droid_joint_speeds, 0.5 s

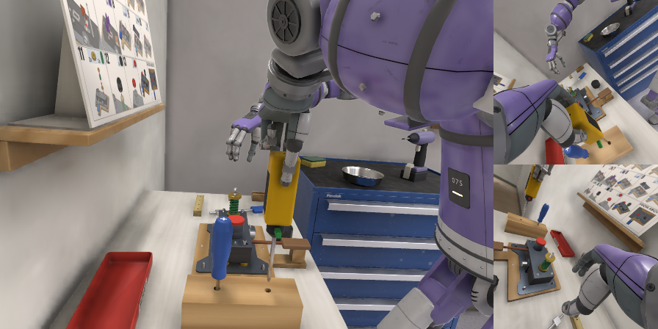R joints 96 95 -84 112 120 -37 -46, 429 -342 194, 15 14 -98, 71 67 21, 59, tips 15 10 124, 24 84 126, 6 85 125, -10 40 67. L joints 107 49 -72 110 111 -72 -35, 427 77 280, 1 -1 -100, 7 100 -1, 35, tips 15 -21 124, 24 -71 125, 7 -71 125, -10 -43 56. Torso joints 454. Base. Camera 552 501 403, -16 -95 -26, -99 14 9

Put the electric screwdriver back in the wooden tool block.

[0.00, 0.00, 0.00, 0.00, 0.00, 0.00, 0.00, 0.38, 0.000, 0.000, 0.000, 0.000, 0.000, 0.000, 0.000, 0.000, 0.000, 0.000, 0.000, 0.000, -0.18, 0.01, -0.06, 0.02, -0.14, 0.12, -0.07, 0.79, 0.002, 0.000, 0.000, 0.000, 0.000, 0.000, -0.002, 0.002, -0.002, 0.000, 0.000, 0.000, 0.000, 0.000, 0.000, 0.000]
